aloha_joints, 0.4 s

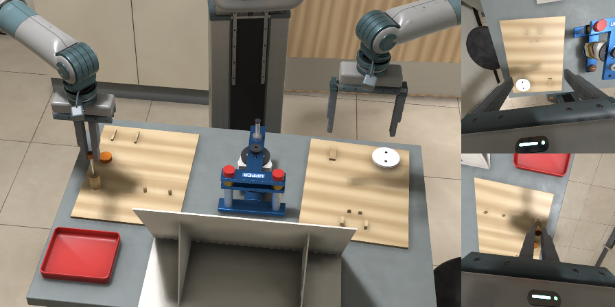R joints 82 69 -86 111 -95 88 -128, 529 -431 116, 1 -1 -100, -18 -98 0, 14. L joints 99 39 -96 110 -84 87 -120, 568 180 195, 0 0 -100, -17 -99 0, 128. Torso joints 751. Base. Camera 1819 -236 1342, -72 7 -69, 8 100 1
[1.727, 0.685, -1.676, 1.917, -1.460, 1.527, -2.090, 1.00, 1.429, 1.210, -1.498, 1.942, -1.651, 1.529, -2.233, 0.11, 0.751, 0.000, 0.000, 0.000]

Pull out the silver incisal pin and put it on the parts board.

[1.727, 0.685, -1.676, 1.916, -1.460, 1.527, -2.090, 1.00, 1.421, 1.212, -1.500, 1.943, -1.658, 1.520, -2.232, 0.00, 0.751, 0.000, 0.000, 0.000]
